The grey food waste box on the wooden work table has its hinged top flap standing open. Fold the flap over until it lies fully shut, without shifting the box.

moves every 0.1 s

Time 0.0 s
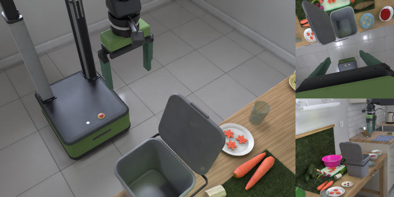C550 R490634375500600500419500441110e477567397

R500500500500500500490
R503500501497499498500
R507499502493498496485
R512498505488497492500
R516495507484496490490
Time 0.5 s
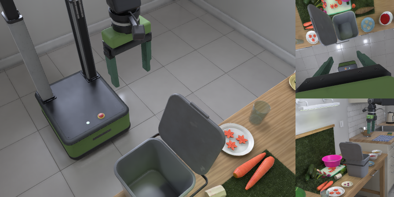C550 R492634376505600492421499439083e476567401

R518491509482495488500
R520488510481495487490
R522484510480495487500
R523480511480495487491
R522477511480494487500
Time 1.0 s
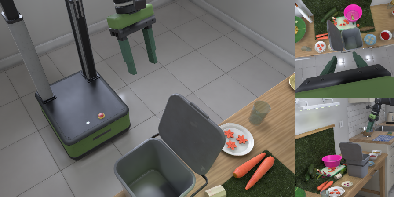C550 R501628380523592467425496435061e472567421

R522474511480494486490
R522470511480495486500
R521467511480495486490
R518468510482496488500
R515472508485496490500
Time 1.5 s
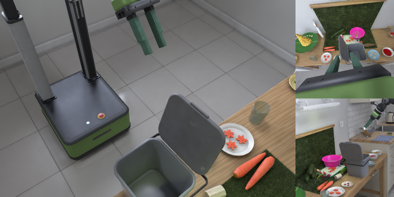C550 R509617384541574447428491431040e467567438

R511479505490498493500
R506488502494499495500
hold
hold
hold
hold
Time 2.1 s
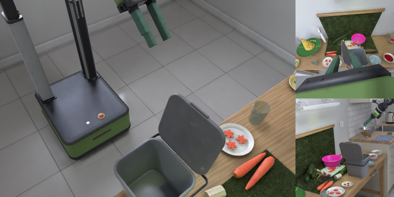C550 R511613385546568443429490431040e465567443

hold
R500503500
R500507500e500507500
R500513500e500513500
R500518500e500518500
R500524500e500523499
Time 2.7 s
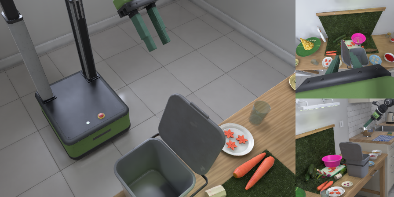C550 R511617385546568443429490431040e465570444

R500529500e501527499
R500535500e502529497
R500538500e503530496
R500536500e502530497
R500535500e502530498
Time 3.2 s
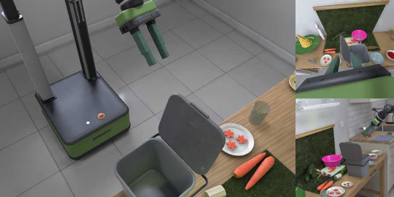C550 R511630385545569444429490431040e466582443

R500533500e501530499
R500533500e501530499
R500534500e501530499
R500534500e501530498
R500534500e501530498
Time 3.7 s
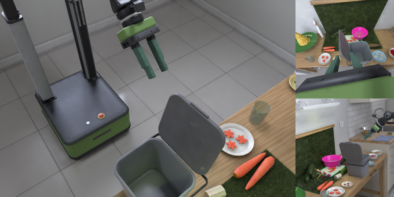C550 R511642385545570444429490431040e466595443

R500534500e501530499
R500534500e501530499
R500534500e501530499
R500533500e501530499
R500534500e501530499
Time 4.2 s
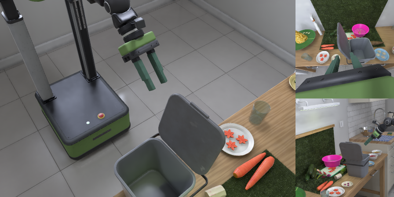C550 R511655385545570444429490431040e466607443

R500533500e500530499
R500533500e501530499
R500534500e501530499
R500534499e501530499
R500533499e501530499
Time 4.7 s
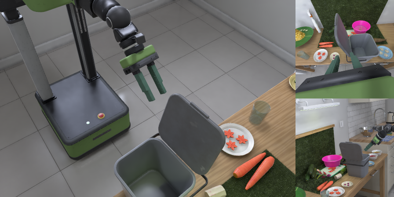C550 R511667385545570444429490431040e466620443

R500533500e500530499
R500531500e500530500
R500528500e499530502
R501522500e499525502
R500516500e499518501
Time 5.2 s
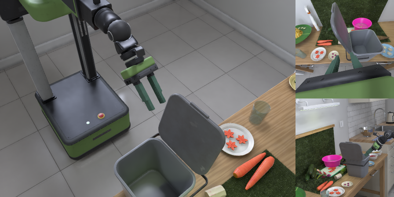C550 R511678385546568443429490431040e465632443

hold
R500504500
hold
hold
R504500492
R509499484
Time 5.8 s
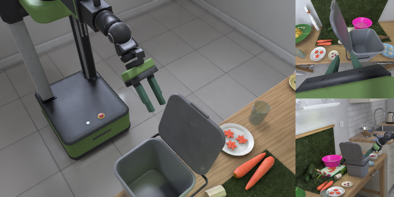C550 R511680385546568443429490431040e465634443

R516499476
R520499472
R520499472
R517499473500500499500
R510499475501503497500
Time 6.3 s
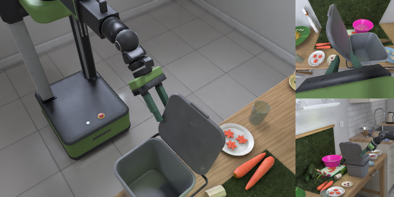C550 R518680375546568443429490431040e472634433

R503498477504506494500
R496498479506510490500
R491497480508513488500
R487498481509515486500
R484498482510516486506
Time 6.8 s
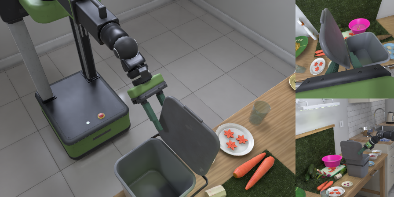C550 R517679366547567442420505441041e471634425

R484498483511517485500
R485498485511517485518
R486498485511516485500
R487498486510516485513
R488498486510516485500
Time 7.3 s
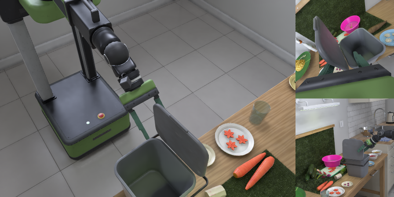C550 R511678360547566442412530463073e466634420

R488499486511516486507
R486500486511516486500
R485503485512516487500
R482505485513516488500
R480508485515516489500
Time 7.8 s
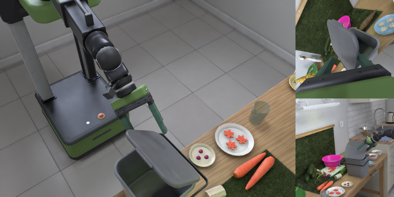C550 R505679354547566442415551489080e462634415

R480511486516516491500
R480513486516516492500
R481514486517517493500
R482514487517517494500
R483514489517518494500
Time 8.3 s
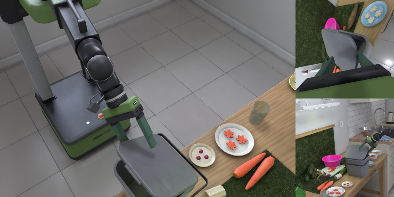C550 R497684348543574448423560521080e458634406

R484514490516517495500
R485513491515517495500
R487511493513515495500
R489509496511513496500
R491507500509511497500
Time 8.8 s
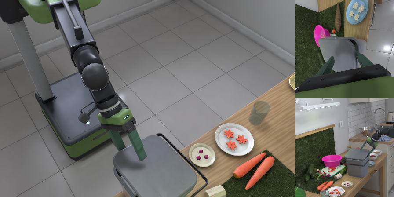C550 R492688345537581454435558549080e456634398

R492506503507508499500
R493505504506505501500
R492504507504503501500
R491501511501501500512
R486494517497501497500
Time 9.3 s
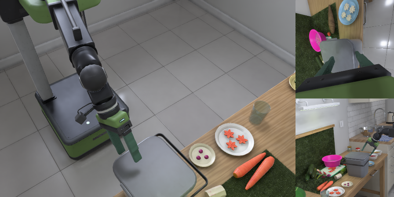C550 R488690347534584458440554558082e455634398

R482487523493500494528
R477480529489500492500
R475476534488500490500
R472478537489500491500
R471482537491500493500
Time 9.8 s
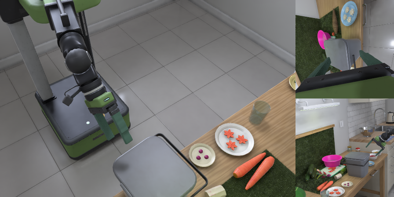C550 R480683358543573447446568551110e442634417

R475488531494500496500
R481492524
R489496514498500499500
hold
R498500503
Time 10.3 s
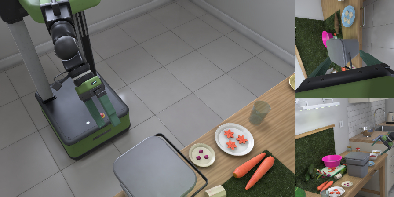C550 R472680368546568443449572546110e433634429

hold
hold
hold
hold
hold
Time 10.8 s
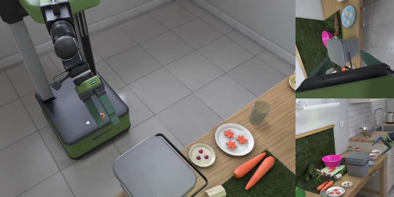C550 R472680368546568443449572546110e433634430

hold
hold
hold
hold
hold
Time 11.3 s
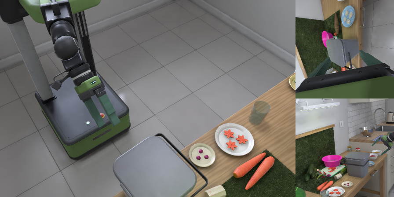C550 R472680368546568443449572546110e433634430

done
